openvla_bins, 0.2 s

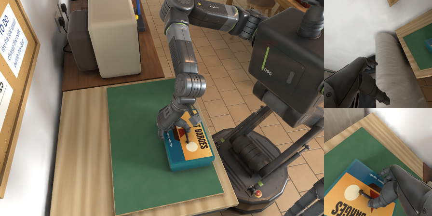R 46 93 819, 31 57 76, -93 34 12, 55, tips 15 -1 125, 15 94 126, 7 45 63, -10 43 56, -22 42 51. L 304 193 470, 0 66 76, 87 -38 32, 96, tips 15 12 123, 21 -106 124, 4 -106 125, -13 -107 122, -28 -104 102. Base. Camera 765, 0 -65 -76

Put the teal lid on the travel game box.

128 129 129 128 128 128 107 128 128 128 128 128 128 128 128 128 128 128 128 128 128 128 128 128 128 128 128 128 255 128 128 128 128 128 128 128 128 128 128 128 128 128 128 128 128 128 128
